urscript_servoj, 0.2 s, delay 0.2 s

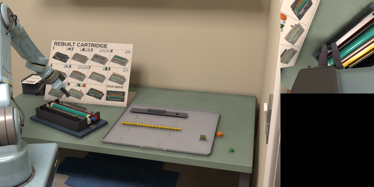R joints -103 45 -21 100 -48 34 94, 172 569 881, 54 21 -82, 36 -93 -1, 11. Torso joints 491. Base. Camera 447 -1078 1529, 3 93 -37, 100 -4 -2
servoj([-1.8015, 0.7789, -0.3634, 1.7508, -0.8433, 0.5864, 1.6440])
rq_move(216)
set_torso([0.491])
set_base([0.000, 0.000, 0.0000])

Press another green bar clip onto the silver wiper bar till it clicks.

servoj([-1.8050, 0.8254, -0.2949, 1.6934, -0.9026, 0.6506, 1.7067])
rq_move(254)
set_base([0.000, 0.000, 0.0001])
